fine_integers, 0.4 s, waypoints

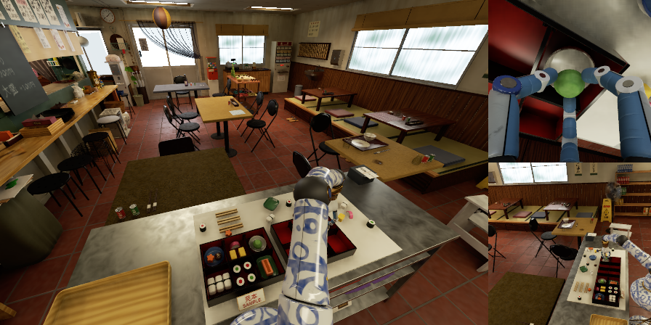R 467 -429 876, -3 -1 -100, -6 -100 1, 35, tips 0 -25 146, 22 13 146, -23 13 146. Base. Camera 25 122 1598, 79 -27 -55, -32 -95 0
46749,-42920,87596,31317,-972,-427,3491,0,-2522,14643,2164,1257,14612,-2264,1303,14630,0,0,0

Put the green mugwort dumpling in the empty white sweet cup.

46781,-42915,85613,31253,-1476,-841,2035,0,-2351,14657,1962,1154,14533,-1943,1093,14493,-4,-11,-1
